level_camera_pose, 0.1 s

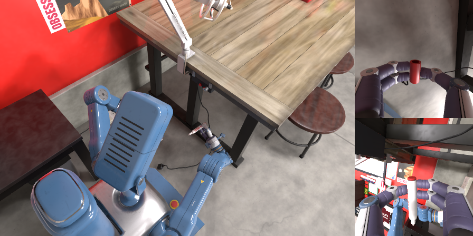R 173 1086 737, -55 -37 75, -5 91 41, 11, tips 0 -17 131, 12 11 130, -12 10 130. L -91 1340 760, 34 93 12, 86 -36 36, 14, tips 0 18 129, 12 -14 130, -12 -14 130. Camera 1491, 3 81 58, 100 -3 0
R543772434445463575495591541011t500500500i500500500m500500500 L477835440534593512586464536014t500500500i500500500m500500500

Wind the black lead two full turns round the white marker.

R543772434445463575495591541000t500524483i500482489m500483490 L482831436541591511588458522001t500492497i500509495m500509495
